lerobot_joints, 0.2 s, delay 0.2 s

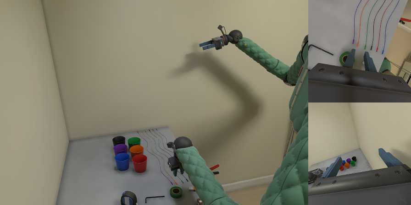R joints -1 59 23 131 -111 50 6, 666 -459 628, 89 39 -25, 41 -91 2, 110. L joints 21 41 -48 114 -136 75 7, 624 142 89, 19 -28 -94, -71 -70 6, 27. Torso joints 913. Camera 308 1054 845, 40 -84 -36, -91 -42 -4
{"right_j1.pos": -0.6, "right_j2.pos": 59.4, "right_j3.pos": 23.2, "right_j4.pos": 131.1, "right_j5.pos": -110.5, "right_j6.pos": 50.3, "right_j7.pos": 6.0, "right_grip.pos": 100, "left_j1.pos": 21.2, "left_j2.pos": 41.1, "left_j3.pos": -48.4, "left_j4.pos": 113.7, "left_j5.pos": -136.0, "left_j6.pos": 74.8, "left_j7.pos": 6.7, "left_grip.pos": 25, "t1.pos": 913.0}

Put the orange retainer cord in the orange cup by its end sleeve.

{"right_j1.pos": -0.5, "right_j2.pos": 59.4, "right_j3.pos": 23.1, "right_j4.pos": 131.1, "right_j5.pos": -110.6, "right_j6.pos": 50.3, "right_j7.pos": 6.1, "right_grip.pos": 100, "left_j1.pos": 20.6, "left_j2.pos": 39.9, "left_j3.pos": -49.9, "left_j4.pos": 112.3, "left_j5.pos": -141.6, "left_j6.pos": 72.9, "left_j7.pos": 7.2, "left_grip.pos": 25, "t1.pos": 913.1}
